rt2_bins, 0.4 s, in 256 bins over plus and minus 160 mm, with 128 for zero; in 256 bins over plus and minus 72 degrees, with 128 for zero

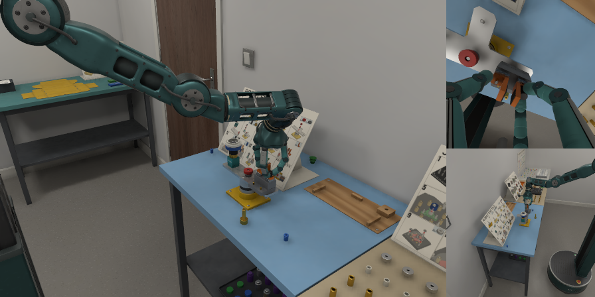R 602 -110 1005, 1 -1 -100, -8 -100 1, 40, tips 0 -56 152, 12 7 153, -13 8 153. Base. Camera -24 -792 1529, 50 75 -44, 83 -56 -2

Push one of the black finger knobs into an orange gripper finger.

0 128 128 128 128 128 128 172 128 128 128 138 134 130 117 134 130 128 128 128
